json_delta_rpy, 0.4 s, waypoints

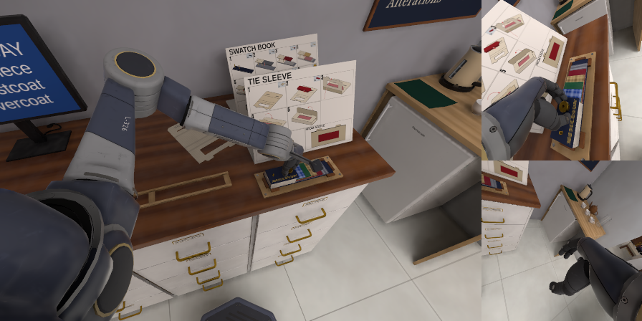R 252 -451 239, 0 0 -100, 99 -17 0, 63, tips 15 8 124, 24 85 125, 6 86 125, -10 40 66, -21 39 60. L 550 29 61, 0 0 -100, -96 29 0, 27, tips 15 -26 124, 24 -68 126, 7 -69 125, -9 -40 65, -21 -40 58. Base. Head 21 50. Camera 106 27 604, 60 23 -77, 36 -93 0

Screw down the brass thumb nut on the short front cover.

{"right": {"position": {"x": -0.1, "y": -0.9, "z": -0.6}, "thumb": {"thumb_x": -0.1, "thumb_y": -0.5, "thumb_z": 0.0}, "index": {"index_x": 0.0, "index_y": 0.5, "index_z": 0.0}, "middle": {"middle_x": 0.4, "middle_y": 0.0, "middle_z": 0.0}, "ring": {"ring_x": -0.1, "ring_y": -0.1, "ring_z": 0.0}, "little": {"little_x": 0.3, "little_y": 0.0, "little_z": 0.1}}, "left": {"position": {"x": 1.0, "y": -2.0, "z": -0.5}, "rotation": {"roll": 0.5, "pitch": 0.1, "yaw": 46.5}, "thumb": {"thumb_x": 0.3, "thumb_y": -0.3, "thumb_z": 0.0}, "index": {"index_x": 0.0, "index_y": 0.1, "index_z": 0.0}, "middle": {"middle_x": 0.0, "middle_y": -0.1, "middle_z": 0.0}, "ring": {"ring_x": 0.0, "ring_y": -0.2, "ring_z": -0.7}, "little": {"little_x": -0.1, "little_y": 1.1, "little_z": 2.2}}, "head": {"pan": 0.1, "tilt": -0.1}}
